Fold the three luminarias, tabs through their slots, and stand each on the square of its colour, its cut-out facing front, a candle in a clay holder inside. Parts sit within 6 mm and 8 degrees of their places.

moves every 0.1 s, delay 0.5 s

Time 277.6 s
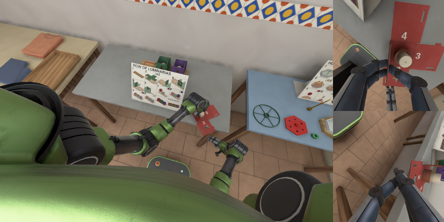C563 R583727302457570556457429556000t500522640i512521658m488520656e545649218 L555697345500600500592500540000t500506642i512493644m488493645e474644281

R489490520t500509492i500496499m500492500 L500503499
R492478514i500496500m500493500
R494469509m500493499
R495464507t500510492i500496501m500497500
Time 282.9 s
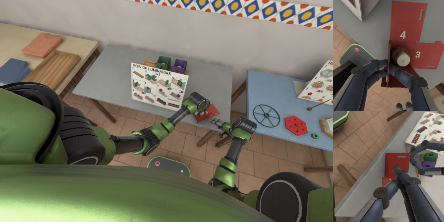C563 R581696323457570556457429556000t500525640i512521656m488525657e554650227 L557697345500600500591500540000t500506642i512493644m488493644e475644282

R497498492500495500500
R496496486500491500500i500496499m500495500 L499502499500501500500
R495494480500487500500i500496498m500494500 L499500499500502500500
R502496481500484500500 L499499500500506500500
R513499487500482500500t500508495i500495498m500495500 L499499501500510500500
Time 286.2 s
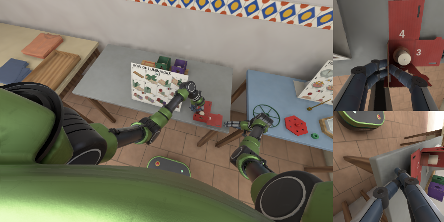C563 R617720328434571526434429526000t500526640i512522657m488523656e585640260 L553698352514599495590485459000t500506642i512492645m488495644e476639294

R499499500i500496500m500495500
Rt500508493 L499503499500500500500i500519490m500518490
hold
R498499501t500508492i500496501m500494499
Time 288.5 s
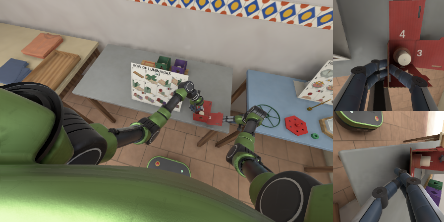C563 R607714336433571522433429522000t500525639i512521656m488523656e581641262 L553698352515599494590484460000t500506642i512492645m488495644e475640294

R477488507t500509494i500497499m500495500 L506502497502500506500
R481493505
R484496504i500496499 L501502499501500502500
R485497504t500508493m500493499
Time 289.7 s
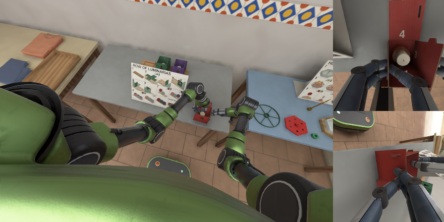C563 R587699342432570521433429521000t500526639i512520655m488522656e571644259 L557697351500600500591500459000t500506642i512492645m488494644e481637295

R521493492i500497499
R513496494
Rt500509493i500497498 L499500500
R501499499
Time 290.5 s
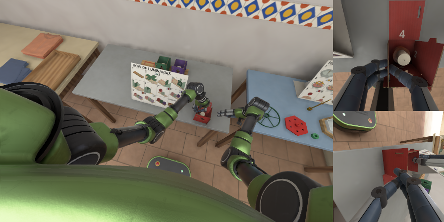C563 R598696339432570521433429521000t500525639i512520655m488523656e575643259 L557697350500600500591500459000t500506642i512492645m488495644e481637294

Rt500508492i500496501 Lt500501500i500501500m500501500
Rt500508493m500494499 Lt500501500i500499500m500499500
Ri500495500 Lt500503500i500497500m500497500
Ri500496499m500495500 Lt500503500i500496500m500496500
Rm500495500 Lt500509500i500492500m500492500
Rt500508494i500496498m500495500 Lt500517501i500483501m500482501
Rm500495500 L499498499t500523503i500482502m500476502
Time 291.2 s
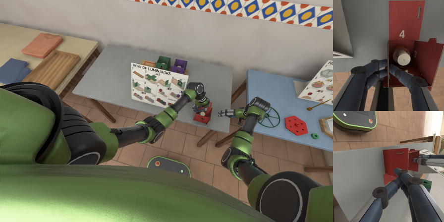C563 R599696339432570521433429521000t500526638i512521656m488523655e576643259 L557697350500600500591500459000t500508643i512491645m488494645e481637294

Rm500495501 Lt500527503i500477502m500471502
Ri500496499m500494500 Lt500527502i500472501m500475502
Rt500508493i500496500m500494500 Lt500531500i500471501m500471500
Rm500494499 Lt500531499i500466499m500469499
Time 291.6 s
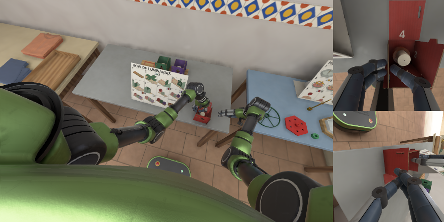C563 R599696339432570521433429521000t500526639i512521655m488523656e575643259 L557698350500600500591500459015t500517643i512483645m488485645e481637294

Lt500523500i500475499m500477500
Rt500508493i500496501m500495498
Ri500496500m500494498 Lt500506500i500492499m500493500
L499499499t500503499m500495499
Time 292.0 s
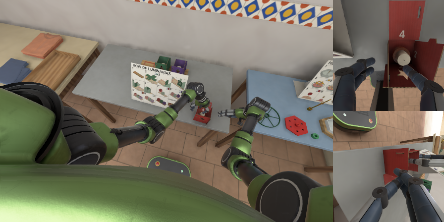C563 R599696339432570521433429521000t500526639i512520654m488524657e575643259 L557697350500600500591500459079t500549647i512453648m488454648e481637294

R505501500500502500500t500508494i500496499 L500496499502499499500
R513503502500504500500i500496499 L500490498505497498500
R526507504500507500500m500495500 L502482497509495497500
R537511506500509499500i500496498 L503476496512493496500t500498500i500503500m500502500
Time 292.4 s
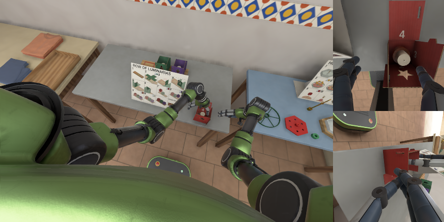C563 R599696339432570521433429521000t500526639i512521656m488523656e575643259 L557697350500600500591500459126t500573647i512428647m488430648e481637294

R543513507500510499500 L509477495516493494500t500495500i500506500m500505500
R545514508500511499500 L514483494519495493500i500505500
R538511507500509500500i500496499 L519490494520497493500t500496500i500504500m500504500
R529509505500508499500i500496500 L522495494520499493500t500499500i500501500m500501500
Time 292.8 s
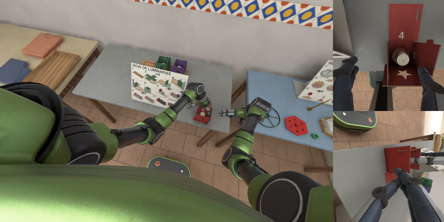C563 R603697339433570524434429524000t500526639i512521656m488523655e578642260 L557695350502600505592500462126t500575646i512425647m488426647e480639291

R518505503t500508493m500494499 L519501494517500494500t500494501i500504501m500504501
Ri500496501 L513508495513500495500t500499500i500499500m500501500
Ri500496500 L507516497t500495501i500504501m500504501
L502524498t500501500i500499500m500499500
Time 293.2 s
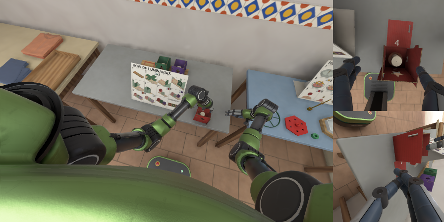C563 R616701342436570530437429531000t500526639i512520654m488524656e584638264 L561689349507597522595500468122t500570646i512431647m488431647e476642286

Ri500496499m500495498 L501527499t500496501i500503501m500502501
Rt500508494 L500525499t500497499i500503499m500504499
Ri500496499m500495498 L499517499t500491499i500509499m500510499
Ri500496498m500495499 L499508499501500500500t500491499i500509499m500509499
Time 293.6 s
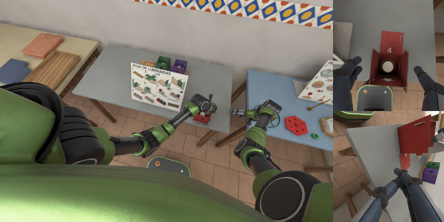C563 R622703344438570534438429534000t500526639i512521656m488523656e589635267 L567690348513590540595500468116t500566646i512433647m488434647e474645279

Lt500490499i500510499m500510499
Rm500494500 Lt500499500i500501500m500501500
Rt500507495i500496499 Lt500494500i500505500m500505500
Rt500507494m500494500 Lt500489501i500508501m500508501
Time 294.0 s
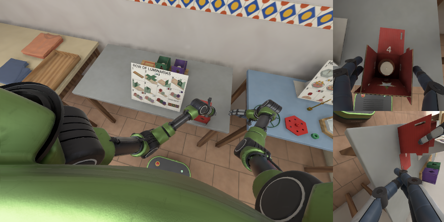C563 R622703343438571534438429534000t500526638i512521655m488523655e589635267 L568698348514590541595500468109t500563646i512437648m488437648e474645279

Ri500496500m500494500 Lt500485500i500512501m500512501
hold
Rt500507493i500496501m500494499 Lt500486499i500511500m500513500
Ri500496500
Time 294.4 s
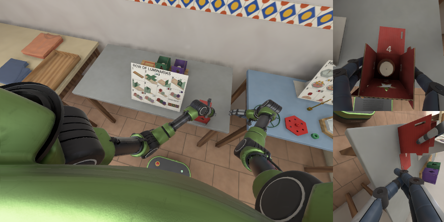C563 R622703343438571534438429534000t500527638i512521654m488524655e589635267 L568700348514590542595500468093t500555646i512445647m488445647e474645279

L498494500
Rt500508494i500496499 L499487500
Rm500495499 L499482500500502499500
Ri500496499 L499482499500504499500
L497486499500509500500
Ri500496498 L497491500500514500500
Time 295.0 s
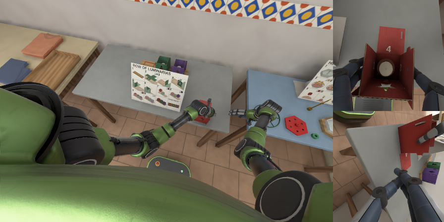C563 R622703343438571534438429534000t500526638i512521655m488523656e589635267 L568699348513590542595500468086t500551645i512448647m488448647e474645279

L496495501500519500500
Rm500495500 L496496502500522500500
L496497501500523500500
Ri500496500 L496497501500523500500
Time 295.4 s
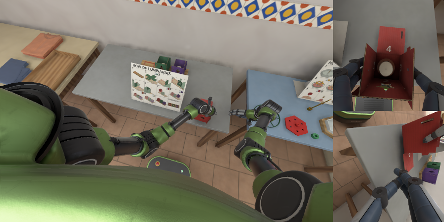C563 R622703343438571534438429534000t500526638i512521655m488523655e589635267 L568694348516590541593500464086t500551645i512448647m488448647e474645279

Rt500507493m500494499 L496497501500523500500
Ri500496501 L496497501500523500500
Rt500508493 L496497501499523499500
Rm500495498 L496497501499523500500
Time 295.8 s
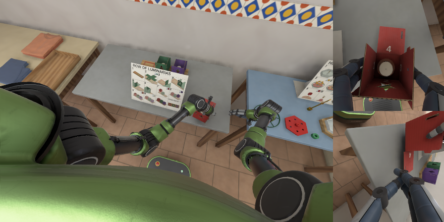C563 R622703343438571534438429534000t500527638i512520654m488524656e589635267 L567693349525590536582500443086t500551645i512448647m488448647e473644281

L496497502500523500500
Ri500496499m500495498 L496497502500523500500
R497503499m500495499 L496497501500523500500
R495510499t500508494m500495500 L496497501500523500500
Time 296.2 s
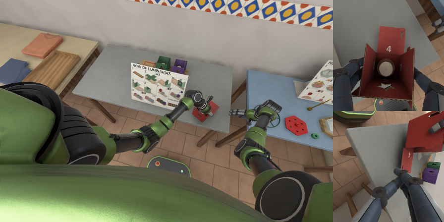C563 R622703343438571534438429534000t500526638i512521655m488523656e589635267 L566693349534590528564500423086t500551645i512448647m488448647e475643285

R493519499i500496499 L497496501500523500500
R491525499i500496498 L497497501500523500500
R490528500t500508494m500494500 L497497502500521500500
R489529500 L497497501500519501500
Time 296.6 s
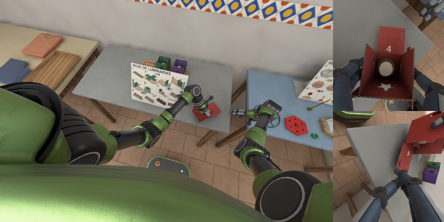C563 R622704343438571534438429534000t500526638i512521655m488522654e589635267 L566692349540590518541500409086t500551645i512448647m488448647e477640291

R490525500m500494500 L497497500500515501500
R492520499i500496500 L497497500500511501500
R495512499t500507493m500494499 L498498500500507500500
R497506498i500496501
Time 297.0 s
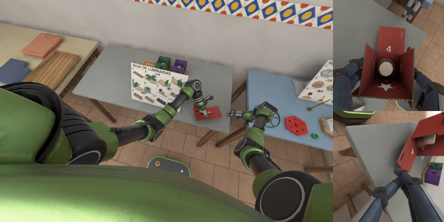C563 R620710343438571534438429534000t500527638i512521654m488523655e589635268 L565691350544590508518500402086t500551645i512448647m488448647e480637296

hold
Rt500508493
Rm500495499
Ri500496499m500495498
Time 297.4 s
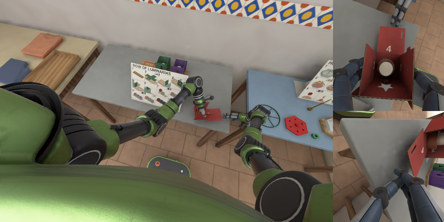C563 R617719343438571534438429534000t500527638i512521654m488524656e589634269 L565691350544590500500500400086t500551645i512448647m488448647e484632301

hold
Rt500508494
Ri500496499m500495499
Rt500508494m500495500 L498499499
Ri500496498
hold
Rt500508495m500494500
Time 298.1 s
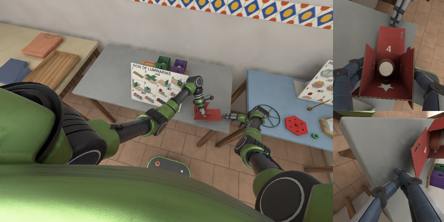C563 R617720343438571534438429534000t500526638i512521655m488522655e589634270 L565691350544590500499500400086t500551645i512448647m488448647e484632302

Rt500508494m500494500
Rt500507494i500496500
R496499500t500507493m500494499
R491499501i500495501
R483499501i500496500
R476499501
R473499502m500494498
R475499501t500508494i500496499
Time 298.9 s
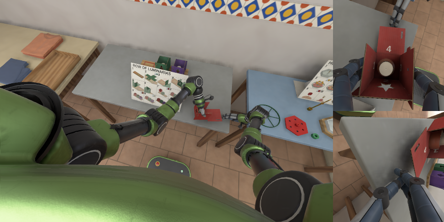C563 R617720343438571534438429534000t500527638i512521654m488524656e589634269 L564691350544590500499500400086t500551645i512448647m488448647e484632302

R481496501
R489488500i500496499 L499498499
R495481500m500495500 L499500499
R497477499i500496498 L499504499
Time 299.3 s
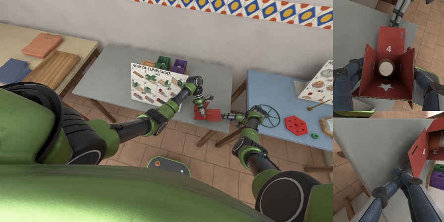C563 R612720344438571534438429534000t500526638i512521655m488523656e584637267 L564691350544590500499500400086t500551645i512448647m488448647e484632302

R496477499t500507495 L499509499
R493478499m500494500 L499512499
R489479500t500507494 L499513499
R485480500i500496500 L499513499
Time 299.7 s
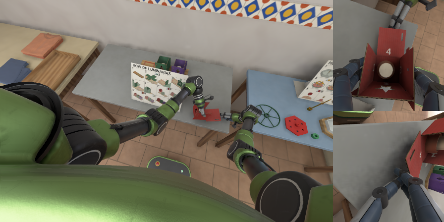C563 R607718344438571534438429534000t500527638i512521655m488523655e581639265 L564691350544590500499500400086t500551645i512448647m488448647e484632302

R480482500m500494499 L499513499
R476483499t500507493i500496501 L499512499
R474483499 L498510499
R471483499 L498506499
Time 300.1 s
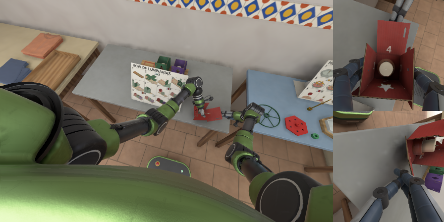C563 R605711344438571534438429534000t500527638i512520654m488524656e579641262 L565694350544590500499500400086t500551645i512448647m488448647e485632302

R471484499m500494498
R474488499i500496499
R479491500t500508494
R482495500m500495499
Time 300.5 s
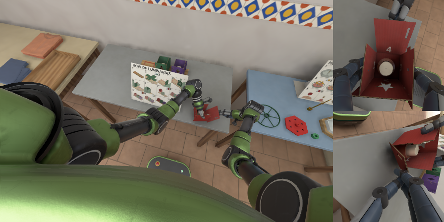C563 R600706345438571534438430534000t500527638i512521654m488524656e575642260 L565699350544590499499500400086t500551645i512448647m488448647e485631303

R484496500t500508494i500496499m500495500
R485497500
R487497500i500496499
Rt500508494i500497499m500495500
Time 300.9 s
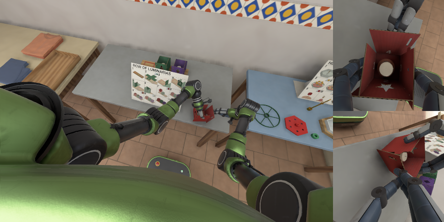C563 R591701345438571534438430534000t500526638i512520655m488522655e571645257 L565700350544590500499500400086t500552645i512448647m488448647e485631303

R497498498t500508494i500497499 Li500509500m500511500
R506497497t500508494i500497499m500495501
R516495494i500498499
R528493493i500497499
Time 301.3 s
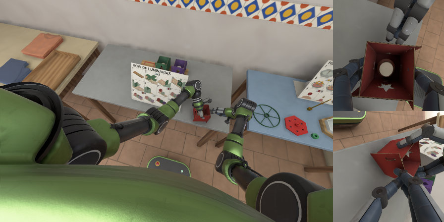C563 R585699345438571534438429534000t500526638i512519654m488523655e568646255 L565700350544590500499501400086t500552645i512449647m488448647e485631303

R534492491i500497500m500493499 Lt500487501i500508501m500509501
R532492492m500493499
R524493494i500497501m500493498 Lt500488501i500507501
R513496496500500500500 L499501499t500486500i500509500m500511500
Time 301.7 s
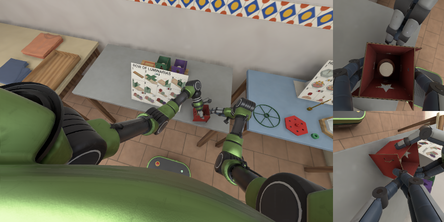C563 R585699345438571534438429534000t500527639i512519653m488524656e568646255 L564700350544590500498501400086t500552645i512449646m488448646e485631303

Rt500507494i500496501m500494498 Li500510500
Ri500496500
R499499500
Ri500496499m500494499
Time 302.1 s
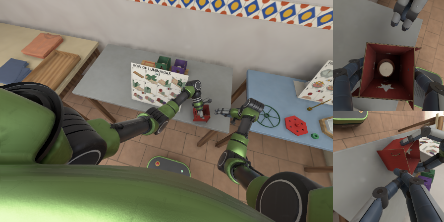C563 R596696342438571534438429534000t500527639i512520654m488525657e573644257 L565700350544590500499501400087t500552645i512448647m488448647e485631303

Rt500507495
R501497498500499498500i500496499m500494500 L499494499
R503495495499497496500i500496499 L499486499
R507491492498495492500t500507495i500496498m500494500 L499475500
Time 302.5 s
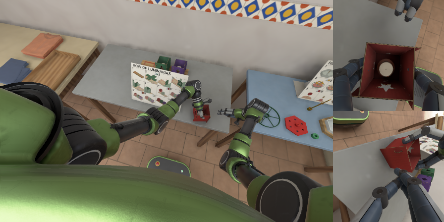C563 R599696341438570534438429534000t500526638i512521655m488523655e574644257 L565700350544590500499500400086t500551645i512448646m488448646e486631303

R510488488497493489500m500494500 L499467501500499500500
R512485485497492486500 L499464505501497500500
R514484484496490484500m500494499 L499464512502494500500
R516483484496490482500t500507494i500496500 L501465522503490501500
R517483485495489482500m500492498 L502465532505486501500
R517483485495489482500i500496501m500494498 L502465539506483501500
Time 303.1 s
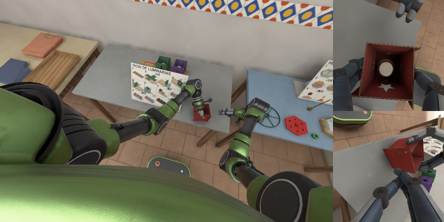C563 R600695340440573532435432533000t500527639i512520655m488524656e573644256 L565696350544590500499500400086t500551645i512448646m488448646e485632302

R517484485495489482500 L501465541506481501500
R516484484495490482500i500496500m500494498 L500464541506480500500
R516484483495490482500m500494499 L500463539505480500500
R516484484495490482500i500495499 L499461539505480499500
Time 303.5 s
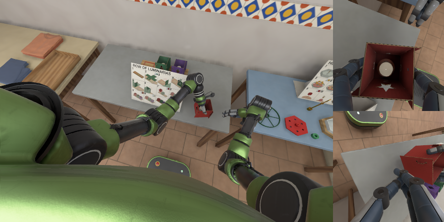C563 R606689334453586521419448527000t500527638i512521654m488524656e571645255 L565683355543590505507503400086t500551645i512448646m488448646e485631303

R517484484496489482500i500496498m500494500 L498460538505480498500
R515485485496490483500 L497459537505479497500
R514487486496491485500t500507495i500496498m500494501 L496458535504479497500
R511489489497493487500i500496499m500494500 L495457534504480496500
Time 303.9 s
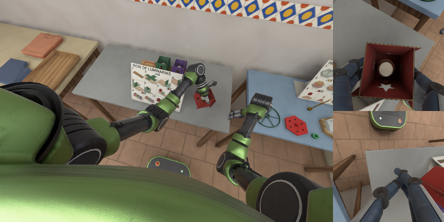C563 R612684329470595511407468518000t500527638i512521655m488523655e569646253 L566672369539590521529509405086t500551645i512448646m488448646e486628307

R508492492497494490500 L493456533503480495500
R504495495t500507494i500496500 L490459531503480495500
Rm500492498 L487461530502479495500
Rt500507493i500496501m500494498 L481466527501479496500
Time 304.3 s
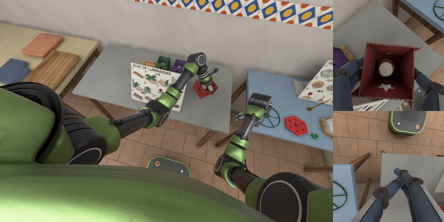C563 R619679324489599504401489508000t500527638i512521654m488524656e566647250 L566659383534588534551513415086t500551645i512448646m488448646e487625311

Rm500494498 L476471526501479497500
L470475524500478498500
Rm500494499 L466479523499478498500
Ri500496499 L466482521499479498500
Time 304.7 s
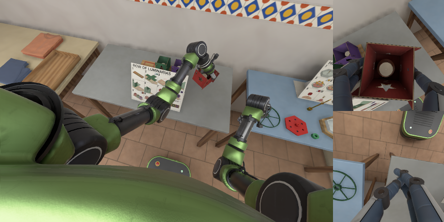C563 R622677321499600500400499501000t500527639i512521654m488525656e565647249 L563645395529585544570513430086t500551645i512448646m488448646e487621315

L467485519499481498500
R499499499t500508494m500495500 L474488515499484498500
Ri500496499 L480490511499488499500
Ri500496498m500494500 L488493506500493500500
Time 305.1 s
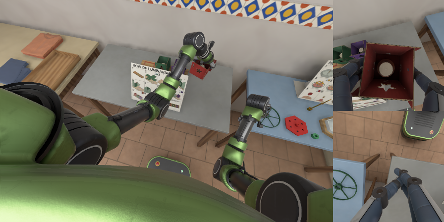C563 R622677321499600500400499501000t500527638i512521656m488523655e565647249 L555635404520584551586510450086t500551645i512448646m488448646e485620318

Rt500508494m500494500 L493496502
Rt500507495
Rt500507494m500494499
Ri500496500 L499499499
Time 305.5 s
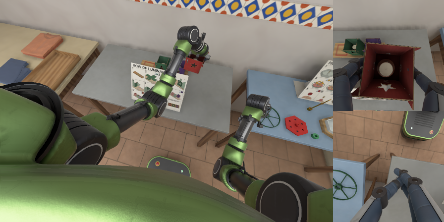C563 R622677321499600500400499501000t500527638i512521655m488523655e565647249 L545631411511584552595507469086t500551645i512448646m488448646e483620319

Rt500507493
Ri500496501 B501501500
Rm500494498 B505507500
Ri500496500 B512515500
